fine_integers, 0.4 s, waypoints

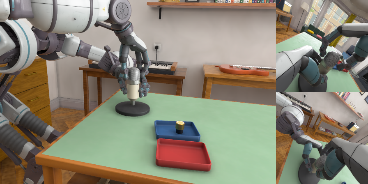R 646 -206 150, -1 0 -100, 57 82 0, 54, tips 21 21 153, 30 95 155, 5 96 155. L 648 -202 81, 15 -88 -44, -99 -17 -1, 39, tips 23 -29 153, 31 -88 155, 7 -89 154. Camera 780 -1011 323, -13 95 -29, 99 15 3
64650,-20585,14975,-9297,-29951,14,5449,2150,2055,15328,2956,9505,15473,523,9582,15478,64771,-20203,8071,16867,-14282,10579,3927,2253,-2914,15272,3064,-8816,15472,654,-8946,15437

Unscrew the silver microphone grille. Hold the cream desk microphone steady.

64841,-20312,15041,-17744,-25939,-82,5461,2167,2056,15329,2953,9528,15470,525,9568,15484,64725,-20119,7410,16937,-14239,10486,2430,2075,-6414,14074,2925,-6127,14668,576,-7382,15007
